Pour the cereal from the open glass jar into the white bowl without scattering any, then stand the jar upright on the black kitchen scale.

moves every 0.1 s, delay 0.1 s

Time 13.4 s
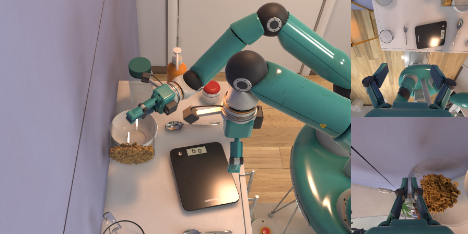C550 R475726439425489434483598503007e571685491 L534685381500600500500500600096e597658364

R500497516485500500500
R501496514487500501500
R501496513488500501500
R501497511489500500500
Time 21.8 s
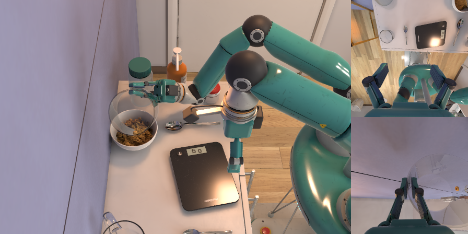C550 R475728465419453465500560420008e565699497 L534685381500600500500500600096e597658364

hold
hold
hold
hold
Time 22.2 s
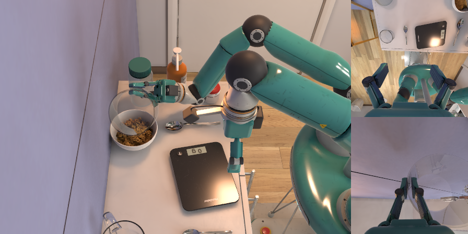C550 R475728465419453465500560420008e565699497 L534685381500600500500500600096e597658364

hold
hold
R501496499
R502495498500500501500
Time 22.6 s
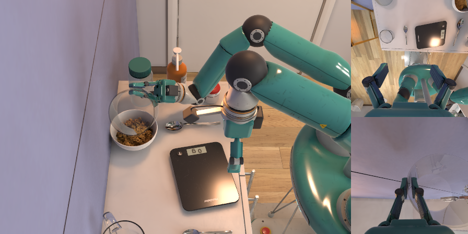C550 R475728465419453465500560420008e565699497 L534685381500600500500500600096e597658364

R503492495503499503500
R505490493506498505500
R508488490509497507500
R510486487511497508500
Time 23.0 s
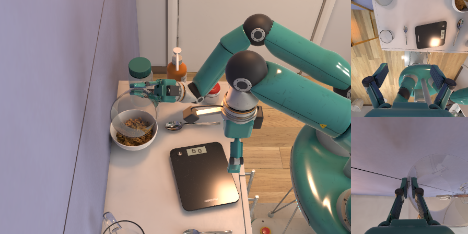C550 R477726462423452458498568427008e566698498 L534685381500600500500500600096e597658364

R513484485513497509500
R515485484514497509500
R516486484514496509500
R516486484514496509500
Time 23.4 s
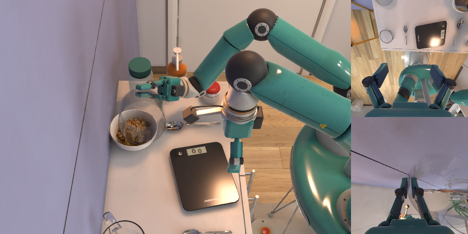C550 R483721455431454443491582444008e569693499 L534685381500600500500500600096e597658364

R517486484515496510500
R518487484515496510500
R518489485514496510500
R518490485514497509500
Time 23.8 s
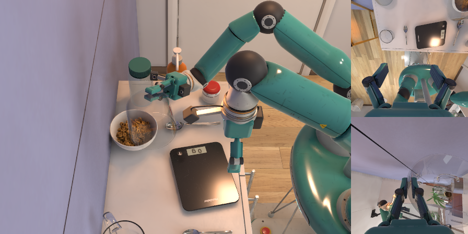C550 R490717449441461429482592465008e573687499 L534685381500600500500500600096e597658364

R519490486514497509500
R519490486514496509500
R519492487515496510500
R519494487515496510500
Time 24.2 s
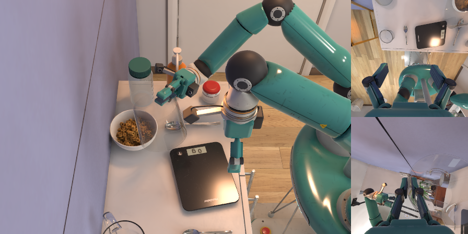C550 R497714443450472418470595486008e578680500 L534685381500600500500500600096e597658364

R519495488514496509500
R519495488514496509500
R519497489515496510500
R519498490515496510500
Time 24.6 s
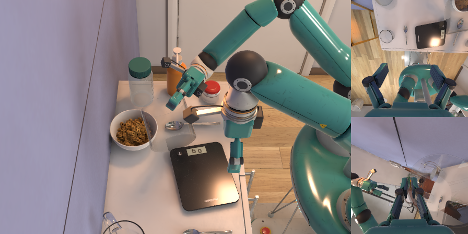C550 R505713438457487411458591506008e584674499 L534685381500600500500500600096e597658364

R519499490515496510500
R519500490515496510500
R520501489515497509500
R520502488515497509500
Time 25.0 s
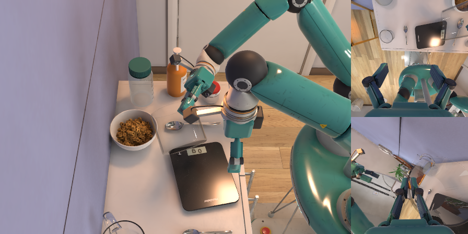C550 R513715433463503407445580525007e590668498 L534685381500600500500500600096e597658364

R520504486516496510500
R519506486516496510500
R519506487515496509500
R520507488515496509500
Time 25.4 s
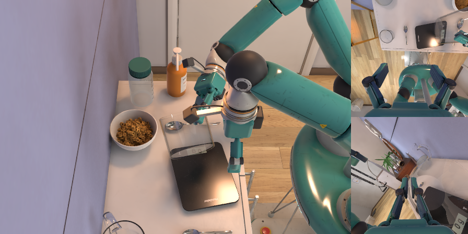C550 R521718427466521408434564539007e596662496 L534685381500600500500500600096e597658364

R519509488516496510500
R518510488516496510500
R517512489515496509500
R517513490515496509500
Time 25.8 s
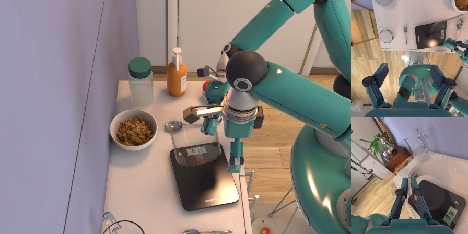C550 R529724422467538414424544548007e602658493 L534685381500600500500500600096e597658364

R516515490516496510500
R515517491517496510500
R514519492517496510500
R513521493516496509500
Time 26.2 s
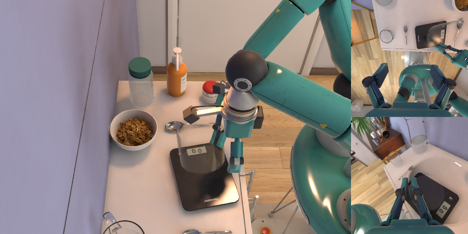C550 R535732418466554423417520551007e604656490 L534685381500600500500500600096e597658364

R511522494514497509500
R509522495513497508500
R507521498509498505500
R505519499504499503500
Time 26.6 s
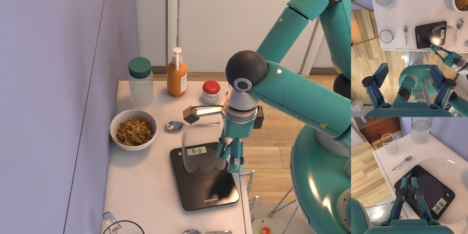C550 R538743416463563432414503550007e602656487 L534685381500600500500500600096e597658364

R503515500
R501509501
R501505501
R501504501501500501500
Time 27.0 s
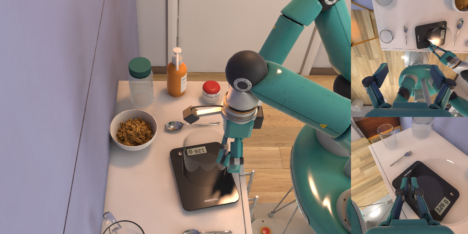C550 R539748416462564433413502550007e599658485 L534685381500600500500500600096e597658364

hold
hold
R500500501
hold
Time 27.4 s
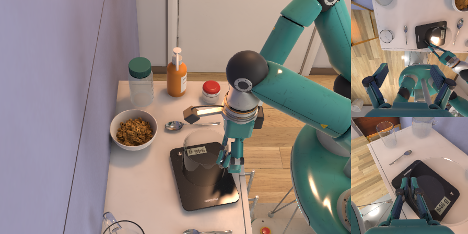C550 R539749416462564433413501550007e598658485 L534685381500600500500500600096e597658364

R501498501
hold
hold
R500498500
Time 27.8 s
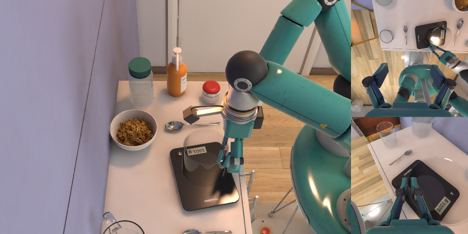C550 R539749416462564433413501550007e599658485 L534685381500600500500500600096e597658364

R501497500
hold
hold
hold
